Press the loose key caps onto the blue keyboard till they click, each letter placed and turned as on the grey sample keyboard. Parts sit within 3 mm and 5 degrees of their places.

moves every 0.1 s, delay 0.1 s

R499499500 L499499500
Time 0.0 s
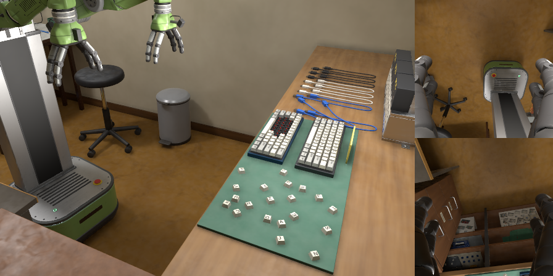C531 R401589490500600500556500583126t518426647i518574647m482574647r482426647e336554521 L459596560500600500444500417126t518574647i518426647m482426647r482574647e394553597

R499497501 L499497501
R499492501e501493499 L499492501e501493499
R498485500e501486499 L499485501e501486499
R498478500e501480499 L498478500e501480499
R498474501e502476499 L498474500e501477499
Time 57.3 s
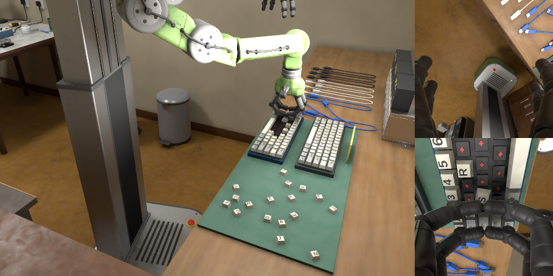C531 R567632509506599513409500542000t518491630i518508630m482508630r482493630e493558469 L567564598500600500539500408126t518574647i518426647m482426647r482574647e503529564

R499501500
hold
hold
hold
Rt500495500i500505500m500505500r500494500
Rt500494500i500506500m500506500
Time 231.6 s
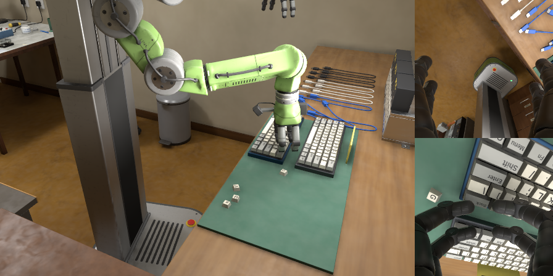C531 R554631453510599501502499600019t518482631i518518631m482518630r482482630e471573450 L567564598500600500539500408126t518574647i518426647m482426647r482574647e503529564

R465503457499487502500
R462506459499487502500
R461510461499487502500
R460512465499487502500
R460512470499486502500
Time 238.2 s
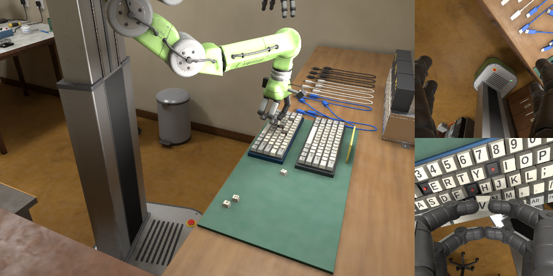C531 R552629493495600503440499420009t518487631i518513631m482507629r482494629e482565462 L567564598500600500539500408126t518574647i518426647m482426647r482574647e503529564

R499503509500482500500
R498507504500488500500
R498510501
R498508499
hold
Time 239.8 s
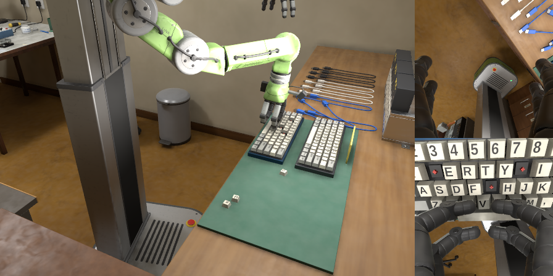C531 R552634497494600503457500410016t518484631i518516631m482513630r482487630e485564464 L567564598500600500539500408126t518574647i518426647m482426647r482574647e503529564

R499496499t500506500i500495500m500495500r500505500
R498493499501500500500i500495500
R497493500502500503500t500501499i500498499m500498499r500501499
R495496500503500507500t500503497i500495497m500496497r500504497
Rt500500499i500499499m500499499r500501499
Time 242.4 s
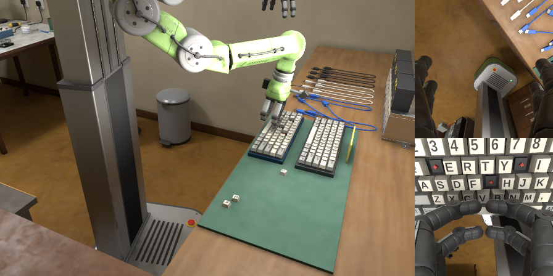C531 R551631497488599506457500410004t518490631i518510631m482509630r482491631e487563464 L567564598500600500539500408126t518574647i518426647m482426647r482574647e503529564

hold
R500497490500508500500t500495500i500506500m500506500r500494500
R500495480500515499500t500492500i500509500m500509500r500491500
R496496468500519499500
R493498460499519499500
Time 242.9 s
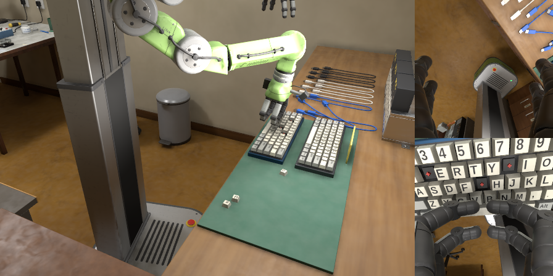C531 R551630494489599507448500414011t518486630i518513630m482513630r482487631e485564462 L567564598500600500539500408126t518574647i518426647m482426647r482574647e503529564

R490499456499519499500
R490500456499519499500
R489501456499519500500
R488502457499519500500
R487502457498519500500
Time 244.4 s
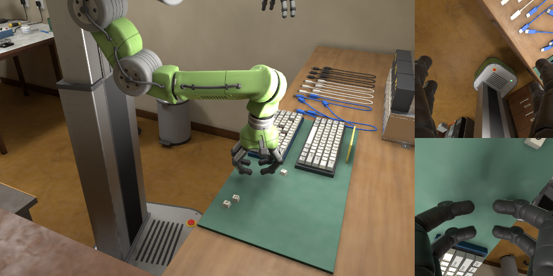C531 R530634429501600508400501501020t518482630i518518631m482518631r482482631e456572447 L567564598500600500539500408126t518574647i518426647m482426647r482574647e503529564

R475507467498519501500
R480507475498519501500
R486507484499518501500
R493505493499511500500
R497502498499504500500
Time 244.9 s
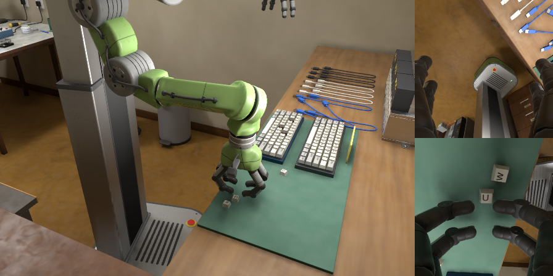C531 R519638415502600506406500534020t518482630i518518631m482518631r482482631e451573449 L567564598500600500539500408126t518574647i518426647m482426647r482574647e503529564

hold
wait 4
R500500500
hold
R499500500
hold
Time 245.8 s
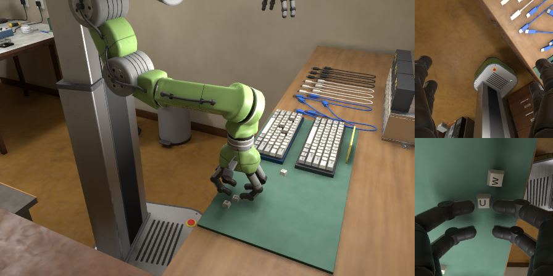C531 R518639414502600505407500538020t518482630i518518631m482518631r482482631e450573449 L567564598500600500539500408126t518574647i518426647m482426647r482574647e503529564

R499500500t500504500i500497500m500497500r500503500
R499503500t500506500i500495500m500495500r500505500
R499505500r500505500
R499504500t500504500i500495500m500495500r500505500
Ri500495500m500495500r500505500
Rt500497500i500499500m500495500r500505500
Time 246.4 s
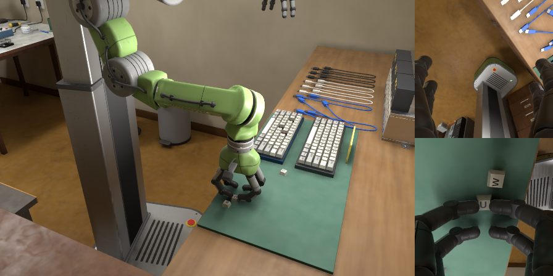C531 R519640414502600505407500538010t518488630i518514631m482513631r482488631e450573449 L567564598500600500539500408126t518574647i518426647m482426647r482574647e503529564

Rm500495500r500505500
Ri500500499m500495500r500505500
Rm500495500r500505500
Rt500503499i500496498m500498498r500502498
Rt500505499i500494498m500497497r500503497
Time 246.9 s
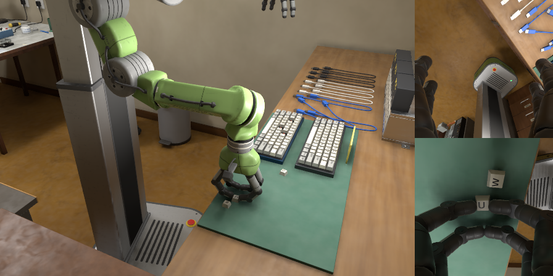C531 R519640414502600505407500538012t518485630i518513630m482507631r482493631e450573449 L567564598500600500539500408126t518574647i518426647m482426647r482574647e503529564

Rm500497497r500503497
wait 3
R499498499
R499495499
R499492499
R499491500
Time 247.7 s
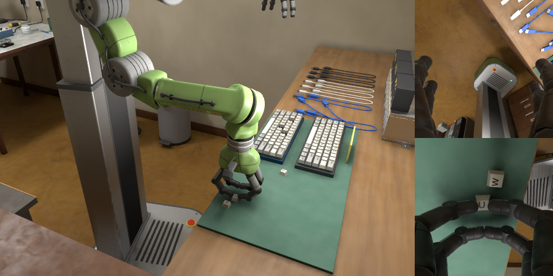C531 R518639414502600505407500538010t518487631i518512631m482506630r482494630e450573449 L567564598500600500539500408126t518574647i518426647m482426647r482574647e503529564

hold
hold
hold
R504496506500493500500
R510492513500485500500
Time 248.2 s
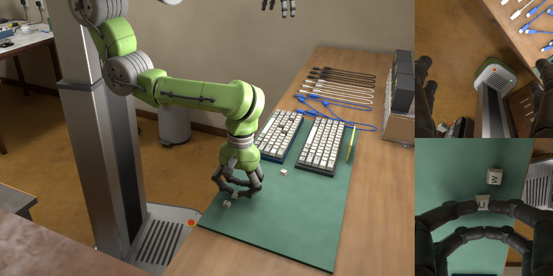C531 R518637415502600505407500537010t518487631i518512631m482506630r482494630e450573449 L567564598500600500539500408126t518574647i518426647m482426647r482574647e503529564

R517491522500481500500
R521492528500481500500
R522492532501481500500
R522493532501481500500
R521494532501481499500
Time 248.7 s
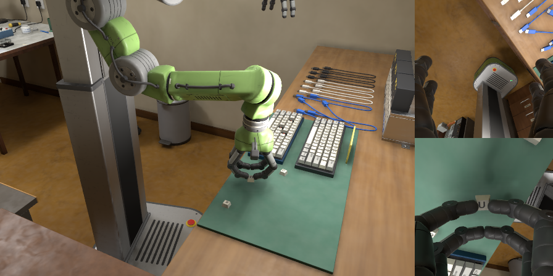C531 R528633428500600505400500504010t518487631i518512631m482506630r482494630e454572448 L567564598500600500539500408126t518574647i518426647m482426647r482574647e503529564

R520494532501481499500
R519495533501481500500
R519495534501481500500
R518496534501481499500
R517496534501481499500
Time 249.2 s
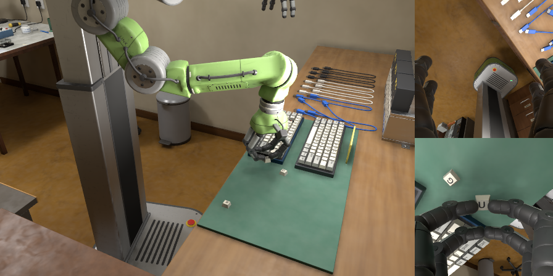C531 R539630445498600505405499470010t518487631i518512631m482506630r482494630e463571448 L567564598500600500539500408126t518574647i518426647m482426647r482574647e503529564

R516496534501481500500
R516496533501481500500
R515497534501481499500
R515498534501482499500
R514498534500482500500
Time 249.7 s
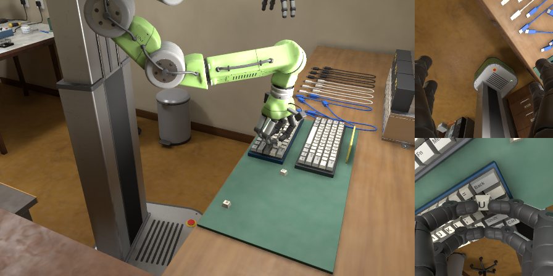C531 R548629463496600505421500439010t518487631i518512631m482506630r482494630e472568451 L567564598500600500539500408126t518574647i518426647m482426647r482574647e503529564

R514498535500481500500
R512500534501481500500
R511501531501481499500
R507502523501481499500
R503503515501483500500
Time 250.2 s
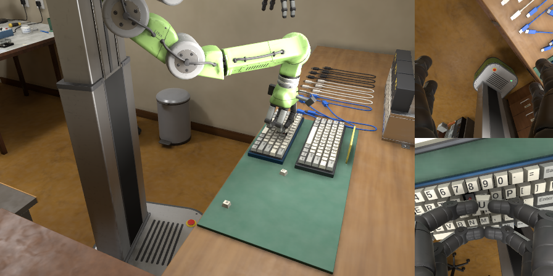C531 R555629481495600503446499416010t518487631i518512631m482506630r482494630e483565458 L567564598500600500539500408126t518574647i518426647m482426647r482574647e503529564

R500508506501489500500
R500511501
R499509499
hold
hold
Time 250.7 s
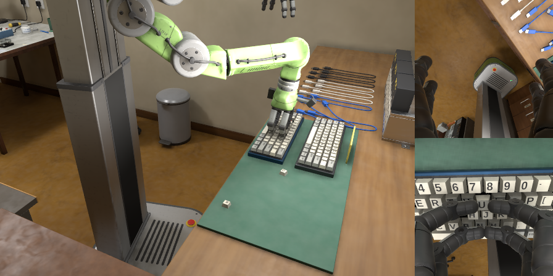C531 R556633484494600503457500410010t518487631i518512631m482506630r482494630e485564460 L567564598500600500539500408126t518574647i518426647m482426647r482574647e503529564

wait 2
R498500499t500503499i500496498m500498499
Rt500501500i500499500m500499500r500501500
Rt500499500i500501500m500501500r500499500
Rt500498500r500498500
Rt500497500i500502500m500502500r500498500
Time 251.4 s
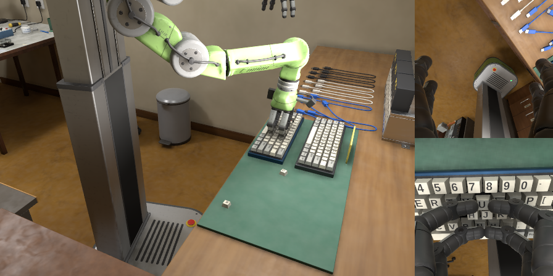C531 R555634484494600503457500410010t518487631i518513631m482507630r482493630e485565460 L567564598500600500539500408126t518574647i518426647m482426647r482574647e503529564

R499499499t500497500i500503500m500503500r500497500
Rm500507500r500493500
Rt500500499i500501499
Rt500501499
hold
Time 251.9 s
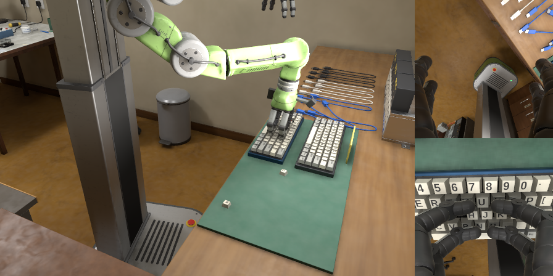C531 R555634483494600503457500410017t518483631i518516631m482513630r482487630e485565460 L567564598500600500539500408126t518574647i518426647m482426647r482574647e503529564

R499498499t500507500i500495500m500496501r500504501
R499495499
R498493499501500502500r500505500
R498494500503500505500t500500499i500498499m500498499r500502499
R498496500503500506500t500502498i500495498m500495497r500505497
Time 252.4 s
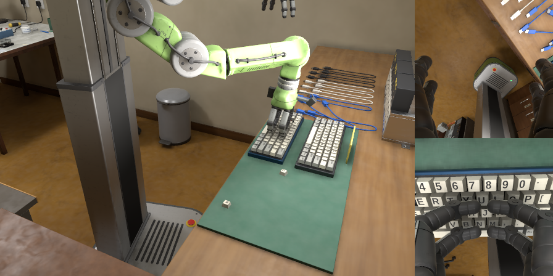C531 R555632483493600503457500410005t518490631i518511630m482511631r482489631e485564460 L567564598500600500539500408126t518574647i518426647m482426647r482574647e503529564

R498499500t500499499i500499499m500498499r500501499
R498501500t500502499i500497498m500496498r500504498
R499501500t500503499i500495498m500495498r500506498
Rt500500501i500500501m500500501r500500501
R499501499i500502502m500503502r500498502
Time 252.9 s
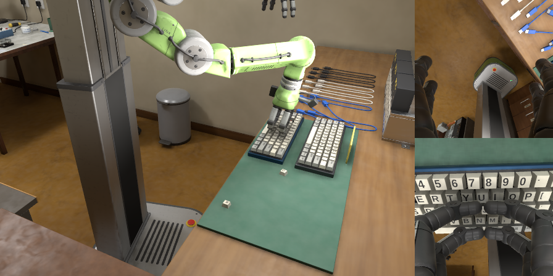C531 R555632484488599506457500410000t518491629i518507628m482507629r482493629e488563460 L567564598500600500539500408126t518574647i518426647m482426647r482574647e503529564

hold
Rm500502501r500498501
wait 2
R499499500
R499500500
R499507500
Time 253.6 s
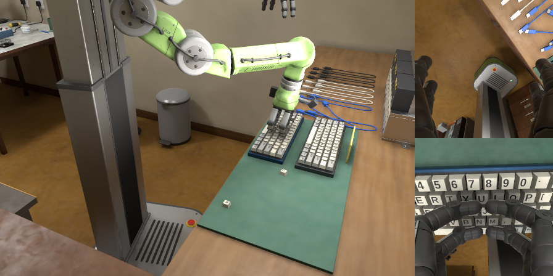C531 R555632484488599506457500410003t518490630i518509630m482509631r482491631e488563460 L567564598500600500539500408126t518574647i518426647m482426647r482574647e503529564

R499513499
R499510499
R498506498t500499502
R498497498t500499503i500501503
R498489498
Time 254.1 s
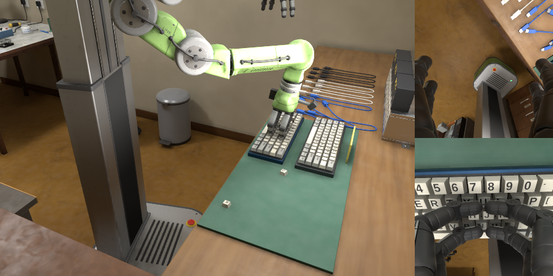C531 R555634484489599506457500410002t518491628i518509628m482509631r482491631e488563460 L566564598500600500539500408126t518574647i518426647m482426647r482574647e503529564

R499489499
hold
R498497500t500500499i500499499
hold
R499499497t500498499i500502499m500502500r500497500
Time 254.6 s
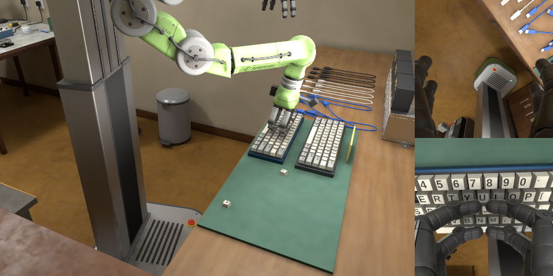C531 R555631484488599506457500410004t518490631i518510631m482509631r482491631e488563460 L567564598500600500539500408126t518574647i518426647m482426647r482574647e503529564

R500498487t500492500i500508500m500508500r500492500
R499496474t500492500m500508500r500492500
R494496459500501499500
R487498448499501499500
R482500444499501499500
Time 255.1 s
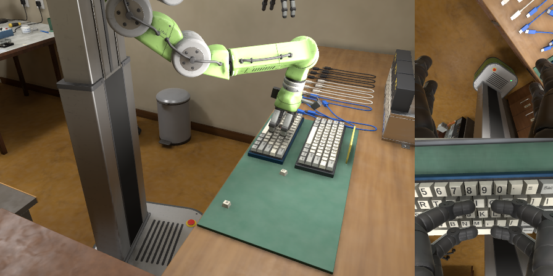C531 R555630474489599506457500410018t518483631i518517631m482516631r482483631e486564456 L567564598500600500539500408126t518574647i518426647m482426647r482574647e503529564

R479501445499501499500
R476502446499501499500
R474503447
R471504448499500499500
R469504450498501499500
